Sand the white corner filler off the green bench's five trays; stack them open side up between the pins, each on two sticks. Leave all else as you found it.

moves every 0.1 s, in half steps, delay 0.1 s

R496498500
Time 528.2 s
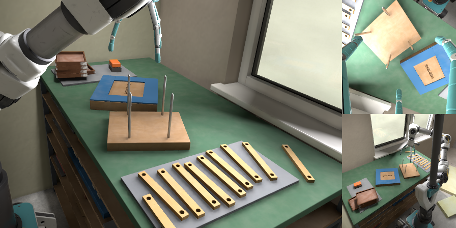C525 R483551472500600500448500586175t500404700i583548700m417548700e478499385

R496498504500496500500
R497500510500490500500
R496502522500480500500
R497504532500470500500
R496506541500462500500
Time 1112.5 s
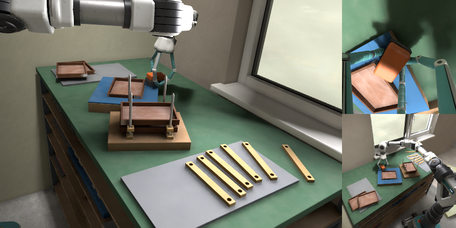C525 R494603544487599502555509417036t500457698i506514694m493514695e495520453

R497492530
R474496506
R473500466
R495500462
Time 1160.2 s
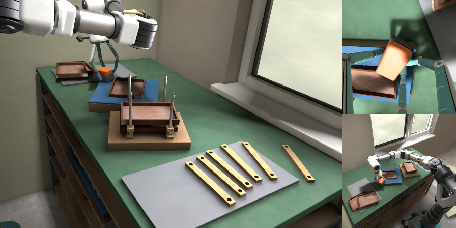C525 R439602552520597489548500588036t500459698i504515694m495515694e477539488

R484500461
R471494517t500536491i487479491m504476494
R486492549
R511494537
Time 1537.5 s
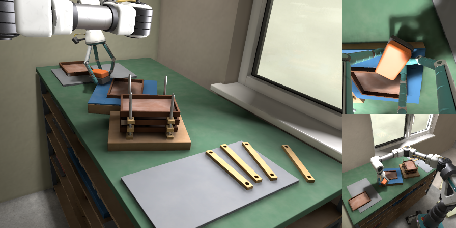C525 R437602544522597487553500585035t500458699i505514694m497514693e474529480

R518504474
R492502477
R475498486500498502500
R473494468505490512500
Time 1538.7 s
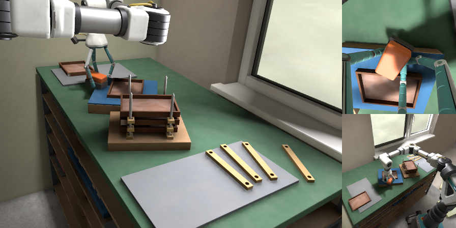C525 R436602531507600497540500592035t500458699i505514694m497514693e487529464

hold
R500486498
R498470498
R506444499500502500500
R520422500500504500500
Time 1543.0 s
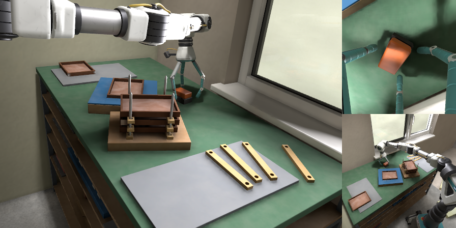C525 R525610537510598482575504566098t500439699i547529699m458526699e486530465

Rt500504500i496498501
Rt500504500
Rt500504500i497499500
Rt500504500
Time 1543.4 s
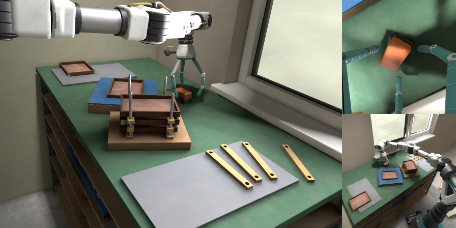C525 R525609537510598482575504566095t500444699i546527700m455526699e486529465

Rt500503500
Rt500502500
R496496496
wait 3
R496476496t500503500i498498500m503499500
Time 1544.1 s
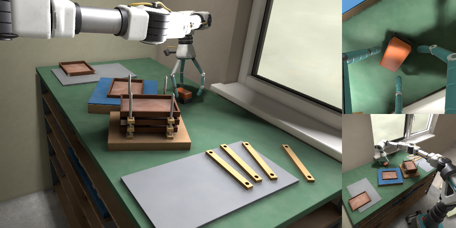C525 R525609537510598482575504566092t500447699i546527700m455526699e487529465

R497454494502502500500t500508500i493496500m507496500
R499434488502510500500t500512500i490494500m511494500
R504428476502522500500t500512500i490494500m510494500
R507446467504534500500t500512500i490494500m510494500
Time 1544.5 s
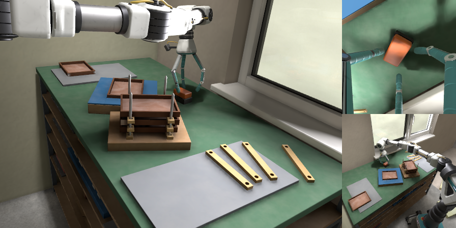C525 R525602536510598482577504564072t500458700i538522700m463521699e488527464

R510468459506542499500t500512500i489494500m510494500
R514486453506548499500t500510500i490494500m509495500
R514494451506550499500t500508498i490494498m510494498
R514496451506550501500t500502500i498499500m501499500
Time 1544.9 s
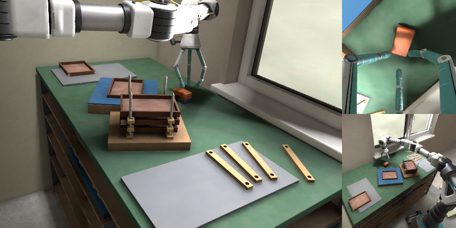C525 R527597530506598483590502545044t500472699i525514700m475514699e491524458

R514498451506550499500t500505499i494497499m505497499
R514498451506550499500t500513497i484491495m515491496
R512496451506550499500t500499501i501500501m499501501
R512496451506550501500i507504502
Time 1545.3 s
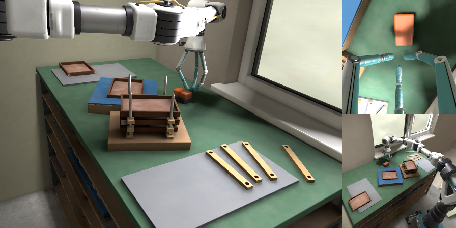C525 R530597522502599486598500517018t500483697i512507696m487507697e495525449

R514496451506550501500i510506503
R514496451506550499500
R514496451506550499500
R512496451506550499500
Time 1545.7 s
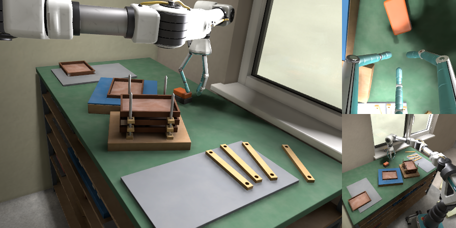C525 R532597515498599489599501489039t500474700i522513700m477513700e499524440

R512498451506550499500
R512498451506550497500
R512498451506550497500
R512498451504550498500
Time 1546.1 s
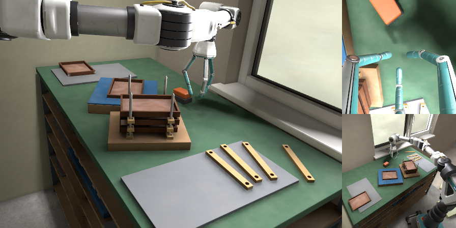C525 R534597507497600493592500461039t500474700i522513700m477513700e501523430

R512498451504550498500
R512498453504550496500
R510498453504550496500
R512498451504550496500
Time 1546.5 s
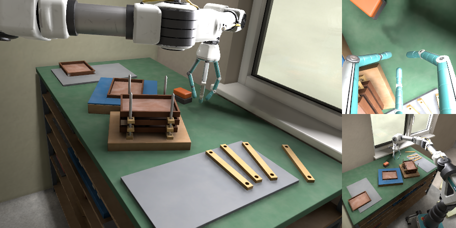C525 R537598500497600496577500436039t500474700i522513700m477513700e502521421

R512500451504550496500
R510500453504548496500
R508498457504544496500e500494460
R507498465504536498500
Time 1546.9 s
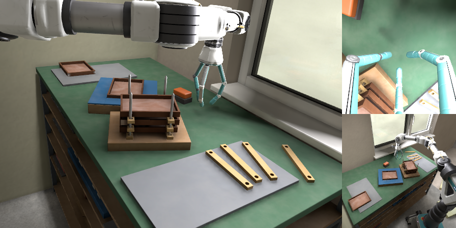C525 R539598492499600499556500417039t500474700i522513700m477513700e503518412

R506498473502526498500
hold
hold
R498496496500502500500
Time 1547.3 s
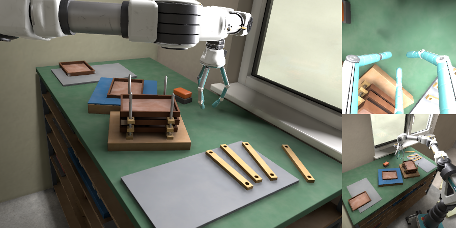C525 R540598489500600500544500410039t500474700i522513700m477513700e502517407

hold
hold
hold
B501502496
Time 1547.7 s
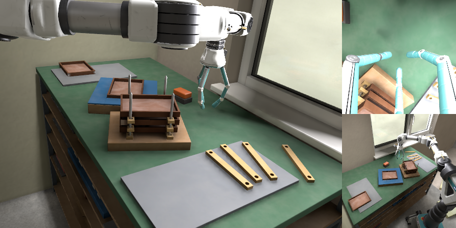C525 R540598488500600500543500410039t500474700i522513700m477513700e502517407

B504506482
B508511463
B512516448
B514519440
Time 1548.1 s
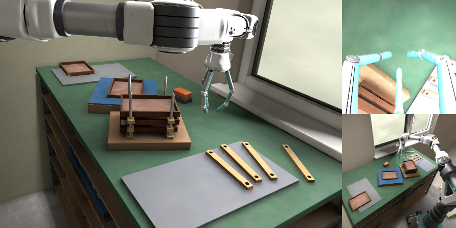C525 R544599477500600500537500407039t500474700i522513700m477513700e500517400

B514519440
B511516448
B508511462
B504505481
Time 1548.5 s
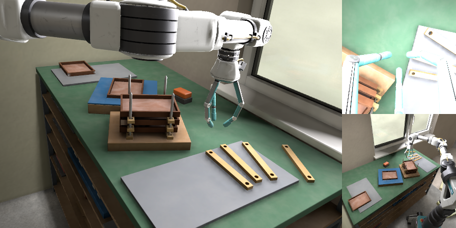C525 R545597451500600500521500402039t500474700i522513700m477513700e490517382

hold
hold
hold
hold
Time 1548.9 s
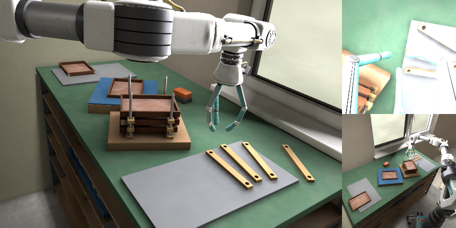C525 R546598448500600500519500402039t500474700i522513700m477513700e489517379

hold
R495494492500506500500
R497496484500516500500
R497498472500528500500
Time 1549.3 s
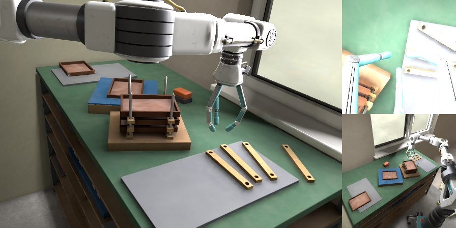C525 R546598448500600500518500402039t500474700i522513700m477513700e489517378

R499500462500536500500
R500500454500544500500
R500500452500548500500
R500500450500550500500
